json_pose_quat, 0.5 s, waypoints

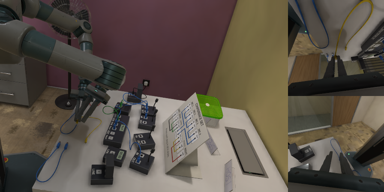R 377 -227 196, -60 -42 -68, -58 82 0, 30. L 376 -94 88, -25 -73 -63, 95 -32 0, 11. Base. Camera 253 -1220 949, 35 79 -51, 94 -32 15
{"right": {"position": [0.377, -0.227, 0.196], "rotation": [0.380, 0.279, -0.874, 0.120], "gripper": 0.030}, "left": {"position": [0.376, -0.094, 0.088], "rotation": [0.249, 0.733, 0.527, -0.350], "gripper": 0.011}, "base": [0.000, 0.000, 0.000]}

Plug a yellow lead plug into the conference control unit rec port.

{"right": {"position": [0.377, -0.227, 0.197]}, "left": {"position": [0.376, -0.093, 0.088], "gripper": 0.000}, "base": [0.008, -0.002, 0.241]}
